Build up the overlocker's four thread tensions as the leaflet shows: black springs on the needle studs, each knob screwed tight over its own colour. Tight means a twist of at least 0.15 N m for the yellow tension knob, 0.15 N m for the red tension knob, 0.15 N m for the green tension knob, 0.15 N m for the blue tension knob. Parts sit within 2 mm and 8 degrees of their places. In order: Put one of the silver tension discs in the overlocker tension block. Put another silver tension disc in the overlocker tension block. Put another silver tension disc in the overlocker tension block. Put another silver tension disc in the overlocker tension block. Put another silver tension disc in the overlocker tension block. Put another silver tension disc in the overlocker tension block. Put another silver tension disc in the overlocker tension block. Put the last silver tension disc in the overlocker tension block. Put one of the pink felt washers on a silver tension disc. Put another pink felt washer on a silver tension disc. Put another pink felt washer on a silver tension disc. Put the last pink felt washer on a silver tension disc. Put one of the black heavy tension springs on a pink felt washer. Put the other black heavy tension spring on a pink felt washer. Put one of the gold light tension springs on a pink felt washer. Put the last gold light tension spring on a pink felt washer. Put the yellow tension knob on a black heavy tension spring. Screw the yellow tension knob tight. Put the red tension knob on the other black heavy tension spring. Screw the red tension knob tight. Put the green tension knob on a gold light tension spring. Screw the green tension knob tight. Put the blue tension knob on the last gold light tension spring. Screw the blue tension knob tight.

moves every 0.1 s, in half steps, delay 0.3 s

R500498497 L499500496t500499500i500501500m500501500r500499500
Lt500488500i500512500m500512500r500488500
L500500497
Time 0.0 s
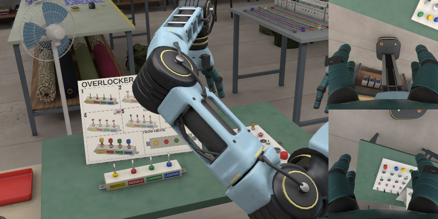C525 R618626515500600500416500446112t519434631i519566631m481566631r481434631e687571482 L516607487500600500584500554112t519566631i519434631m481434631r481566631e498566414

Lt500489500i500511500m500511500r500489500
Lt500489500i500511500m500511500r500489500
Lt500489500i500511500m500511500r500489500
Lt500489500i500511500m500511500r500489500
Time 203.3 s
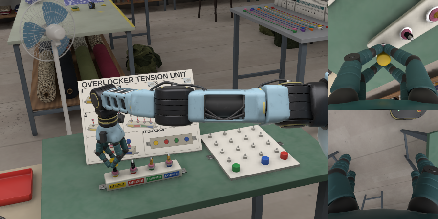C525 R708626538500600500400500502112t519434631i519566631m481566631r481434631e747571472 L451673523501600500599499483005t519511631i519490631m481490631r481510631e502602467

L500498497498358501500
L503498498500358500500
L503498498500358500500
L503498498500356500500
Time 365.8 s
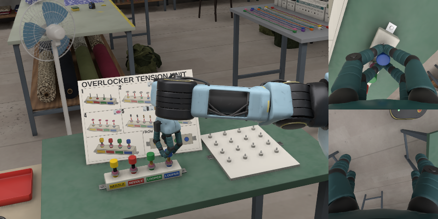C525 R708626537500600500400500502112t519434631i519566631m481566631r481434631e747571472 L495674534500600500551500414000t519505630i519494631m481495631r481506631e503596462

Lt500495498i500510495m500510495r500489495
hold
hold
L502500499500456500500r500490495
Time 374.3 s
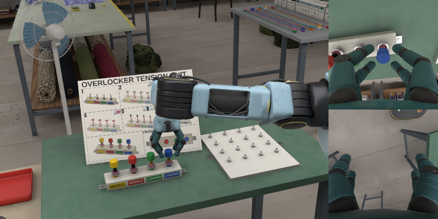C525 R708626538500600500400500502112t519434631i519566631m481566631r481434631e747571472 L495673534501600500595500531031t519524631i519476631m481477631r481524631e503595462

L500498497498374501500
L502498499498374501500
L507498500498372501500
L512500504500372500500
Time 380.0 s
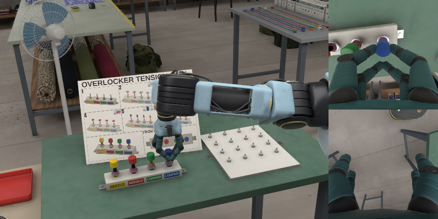C525 R708626538500600500400500502112t519434631i519566631m481566631r481434631e747571472 L495674530500600500599500513017t520516631i519483631m481495630r481504630e504592458

L500496497502506499500i502534480
Li502534480
L500498497501506502500i502534480
Li502534480
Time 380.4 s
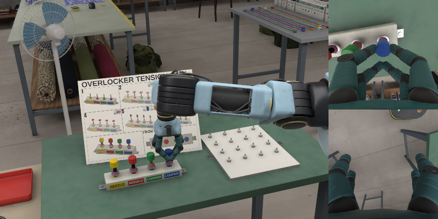C525 R708626538500600500400500502112t519434631i519566631m481566631r481434631e747571472 L495674530500600499599500510017t520516631i519483631m481495630r481504630e504592459

Li502534480
Li502534480
Li502534480
Li502534480
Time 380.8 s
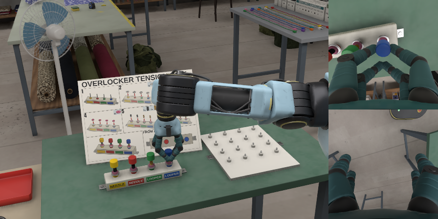C525 R708626538500600500400500502112t519434631i519566631m481566631r481434631e747571472 L495674530500600500600500508017t520516631i519483631m481495630r481504630e504592458

Lt499483493i502527487m500523486r500477486
L502496499502498499500t500494498i501510497m500508496r500492496
L502496499502496499500t500501500i500499500m500499500r500501500
L502498499500496500500t500503500i500497500m500497500r500503500
L502498499500498500500t499505500i500495500m500495500r500505500
Lt499509500i500490500m500485500r500516500
Li500492500m500485501
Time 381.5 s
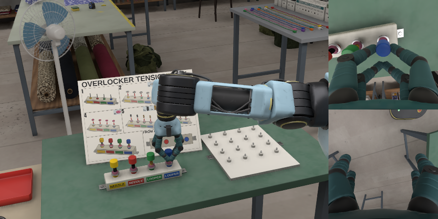C525 R708626537500600500400500502112t519434631i519566631m481566631r481434631e747571472 L495674530500600500599500511022t520519631i519481631m481492631r481507631e504592458

Lt499502500i500498500r500513501
Lt499498500i500502500m500494500
Lr500503500
L500496497
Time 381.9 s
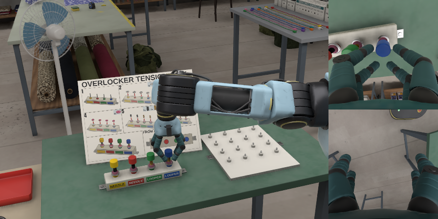C525 R708626538500600500400500502112t519434631i519566631m481566631r481434631e747571472 L495674530500600500599500511037t519527631i519473631m481480631r481519631e504592458

L500486497m500499500
L500472497t500506500i500495500m500493500r500506500
L500450497t500518500i500482500m500482500r500518500
L499432498t500529500i500471500m500471500r500529500e504496485
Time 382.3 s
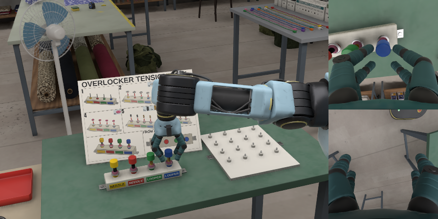C525 R708626538500600500400500502112t519434631i519566631m481566631r481434631e747571472 L495673530500600500599500511032t518524631i519476631m481476631r481524631e504592458

L489420495t500534500i500463500m500464500r500537500
L481416494t500526500i500473500r500528500
L473418489t500514499i500483499m500483499r500517499
L470424489
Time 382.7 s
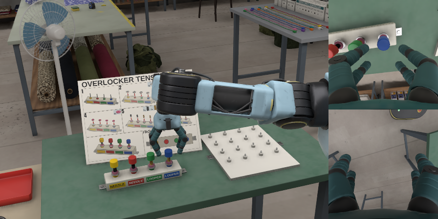C525 R708626537500600500400500502112t519434631i519566631m481566631r481434631e747571472 L495665530500600500599500511073t518546632i519456632m481457632r481543632e505590455

L472440491i500498499
L480456492
L489474495
hold
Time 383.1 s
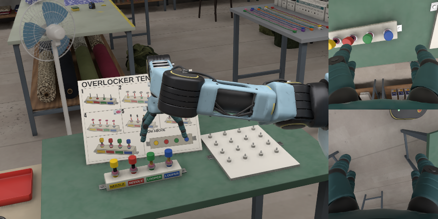C525 R708626537500600500400500502112t519434631i519566631m481566631r481434631e747571472 L490650528500600500599500511112t518566631i519434632m481434631r481565631e506589453

hold
hold
hold
hold
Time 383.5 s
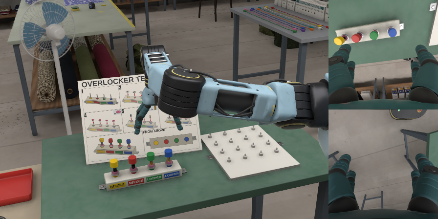C525 R708626538500600500400500502112t519434631i519566631m481566631r481434631e747571472 L488646528500600500599500511112t518566631i519434631m481434631r481566631e506588453

hold
hold
hold
hold
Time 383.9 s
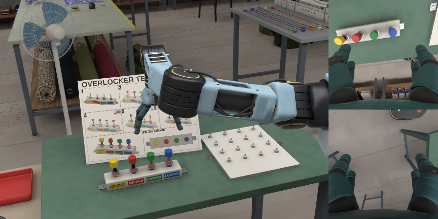C525 R708626537500600500400500502112t519434631i519566631m481566631r481434631e747571472 L488646528500600500599500511112t518566631i519434631m481434631r481566631e506588453

hold
hold
hold
hold
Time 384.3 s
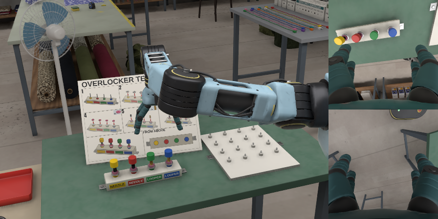C525 R708626538500600500400500502112t519434631i519566631m481566631r481434631e747571472 L488646528500600500599500511112t518566631i519434631m481434631r481566631e506588453

done
